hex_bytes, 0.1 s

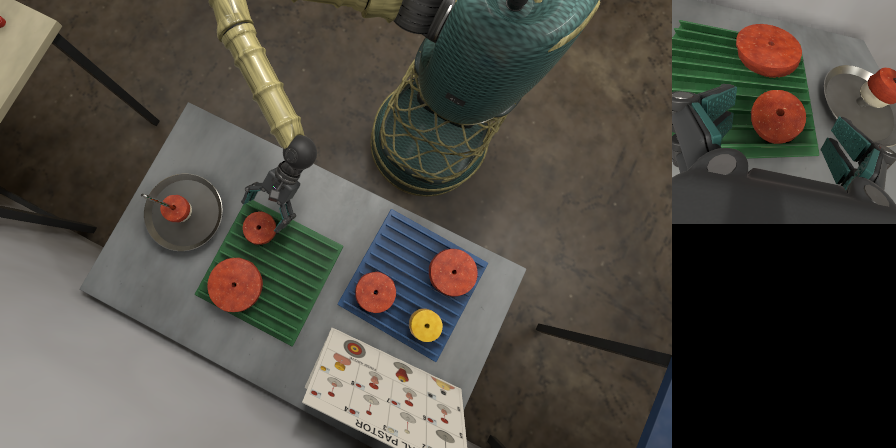R -217 1118 174, -50 63 -59, -76 0 65, 112. Base. Camera 1229, -1 99 13, 100 1 0

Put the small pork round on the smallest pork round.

7DD7FD8AF800800800001800800800
